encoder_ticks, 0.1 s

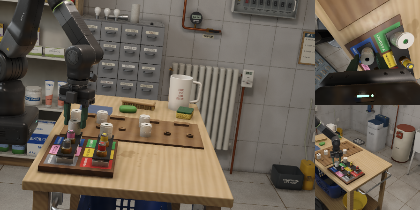R joints 33 30 105 0 45 -99, 352 -270 936, 0 0 -100, 91 -41 0, 50. Torso joints 476. Base. Camera 502 -1957 1447, 7 97 -24, 99 -4 10
2427,2395,3242,2050,2557,916,50,476,0,0,2048

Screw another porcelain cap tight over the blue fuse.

2427,2394,3242,2050,2558,842,30,476,0,0,2048
